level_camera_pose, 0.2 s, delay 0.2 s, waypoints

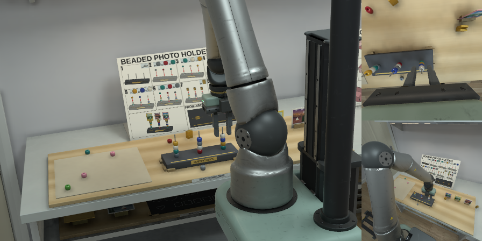R 90 588 1425, 0 100 0, 97 0 25, 28. Base. Camera 682, -2 36 93, 100 6 0
R523647606500600500597500525028 B500500500

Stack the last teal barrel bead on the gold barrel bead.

R514637608499600501597500525028 B499500500
